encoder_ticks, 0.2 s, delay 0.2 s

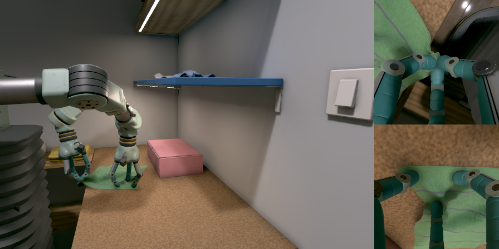R joints 96 9 -119 84 -95 71 92, 501 -6 18, -6 7 -100, -72 69 9, 49, tips 0 -34 146, 27 16 147, -28 16 147. L joints 94 21 -117 139 -146 82 -18, 333 46 30, 19 -16 -97, -50 -86 4, 1, tips 0 9 143, 7 -3 143, -8 -3 143. Torso joints 306. Base. Camera 461 -870 385, 30 94 -17, 95 -31 1
3144,2154,695,3009,971,2860,3100,49,0,-34,146,27,16,147,-28,16,147,3113,2286,721,3631,383,2984,1843,1,0,9,143,7,-3,143,-8,-3,143,306,0,0,2048

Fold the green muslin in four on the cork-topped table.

3155,2129,672,3030,923,2853,3193,53,0,-40,149,27,16,147,-28,16,147,3113,2286,721,3630,384,2983,1842,9,0,-5,134,-13,8,127,14,8,127,306,0,0,2048
